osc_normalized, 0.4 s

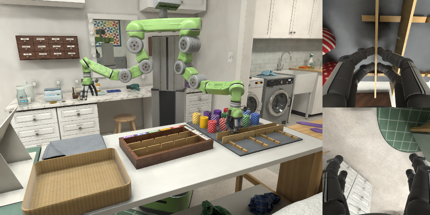R 180 -559 172, 0 0 -100, 100 2 0, 126, tips 18 -74 147, 18 74 147, -18 74 147, -18 -74 147. L 328 508 53, 0 0 -100, 77 64 0, 0, tips 18 7 146, 18 -8 146, -18 -7 146, -18 7 145. Base. Camera 1583 441 535, -92 -28 -27, -28 96 -1

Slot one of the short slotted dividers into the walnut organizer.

[0.001, 0.002, 0.001, 0.000, 0.000, 0.000, -1.00, 0.000, 0.000, 0.000, 0.000, 0.000, 0.000, 0.000, 0.000, 0.000, 0.000, 0.000, 0.000, 0.069, -0.106, 0.426, -0.001, 0.002, -0.087, 1.00, 0.000, 0.000, 0.000, 0.000, 0.000, 0.000, 0.000, 0.000, 0.000, 0.000, 0.006, 0.006, 0.000, 0.000, 0.000]
